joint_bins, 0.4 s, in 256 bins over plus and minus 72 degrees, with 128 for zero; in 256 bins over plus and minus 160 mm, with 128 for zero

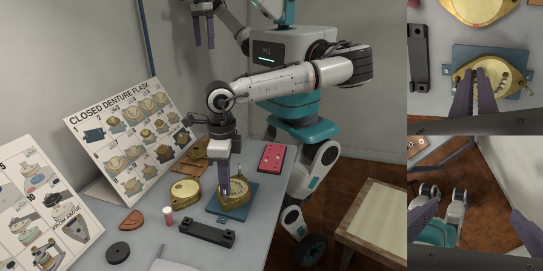R joints 158 48 -114 106 -41 106 -124, 310 -230 336, 0 0 -100, 0 -100 0, 128. L joints 105 48 -112 71 103 -83 -17, 553 375 55, 0 0 -100, -60 -80 0, 8. Torso joints 319. Base. Camera 786 852 497, -32 -83 -46, -91 41 -9

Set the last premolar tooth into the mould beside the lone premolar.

128 128 128 128 128 128 128 255 128 128 128 128 128 128 128 45 128 128 128 128
